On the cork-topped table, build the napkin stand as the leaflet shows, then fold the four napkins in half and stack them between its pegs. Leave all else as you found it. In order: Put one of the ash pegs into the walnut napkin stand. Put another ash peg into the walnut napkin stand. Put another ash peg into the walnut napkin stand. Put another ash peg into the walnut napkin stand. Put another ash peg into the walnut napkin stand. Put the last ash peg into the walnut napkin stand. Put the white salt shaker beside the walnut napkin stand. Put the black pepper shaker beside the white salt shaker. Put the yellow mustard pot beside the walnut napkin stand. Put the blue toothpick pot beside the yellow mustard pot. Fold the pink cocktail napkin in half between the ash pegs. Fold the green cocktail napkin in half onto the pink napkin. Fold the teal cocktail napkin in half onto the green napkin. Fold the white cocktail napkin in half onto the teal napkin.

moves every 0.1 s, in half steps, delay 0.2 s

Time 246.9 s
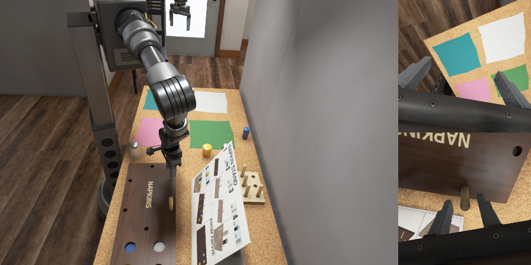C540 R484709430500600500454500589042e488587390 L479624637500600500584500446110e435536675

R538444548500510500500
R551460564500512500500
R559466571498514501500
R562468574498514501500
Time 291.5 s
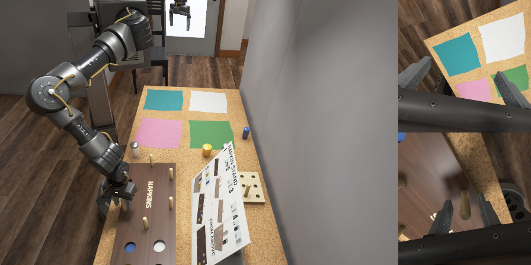C540 R441716388500600500403500522042e403598397 L479624637500600500584500446110e435536675

R500450500e510440484
R501434502e510424484
R506424508e516412483
R520434526e527426482
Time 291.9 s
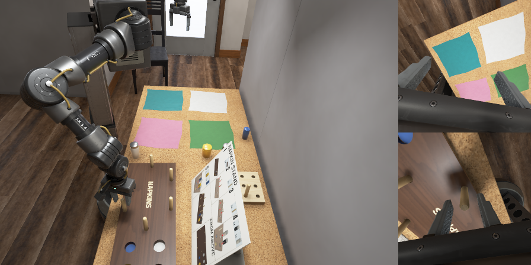C540 R441709388500600500403500522042e403592395 L479624637500600500584500446110e435536675

R534448545e532450484
R547466561
R553474569
R558480574
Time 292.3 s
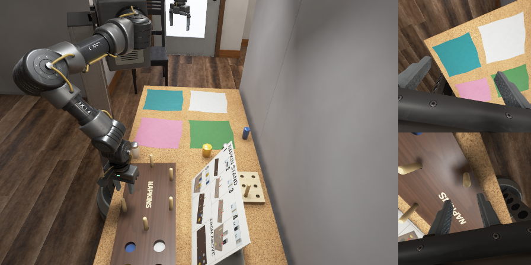C540 R446697396500600500403500522042e409577391 L479624637500600500584500446110e435536675

R559480576
R560480577
R557478577
R557478577
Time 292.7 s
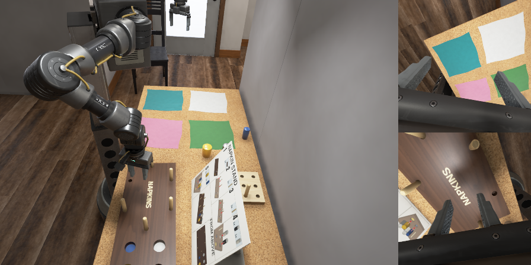C540 R457693410500600500403500522042e420578387 L479624637500600500584500446110e435536675

R559480576e614516478
R559480576500500500500e633516484
R560482573
R565484570e678500506
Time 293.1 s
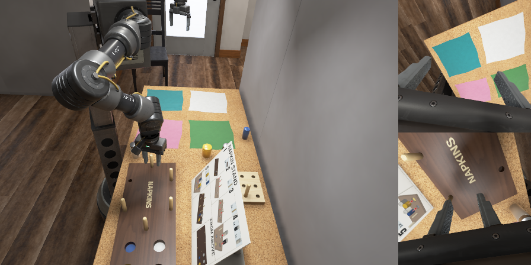C540 R469689424500600500403500523042e441581382 L479624637500600500584500446110e435536675

R569490570e693498523
R569492570e680506541
R568494571
R569492570
